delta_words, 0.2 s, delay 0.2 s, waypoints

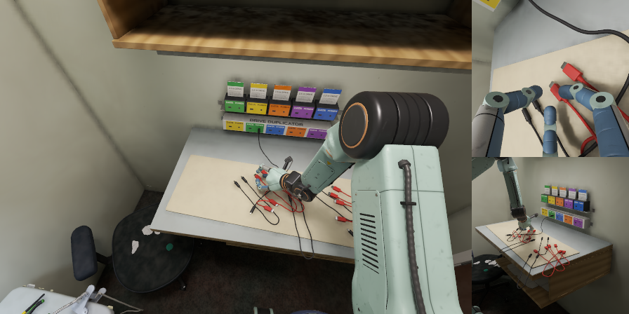R 107 691 475, -48 64 60, 41 77 -50, 26, tips 0 -21 146, 19 11 146, -19 10 146. Base. Head 8 50. Camera 1555, 0 77 64, 100 0 0

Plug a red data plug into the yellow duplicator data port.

R left 2 down 10 away 5 ccw 1 close 1t500500500i500500500m500500500 B500500500
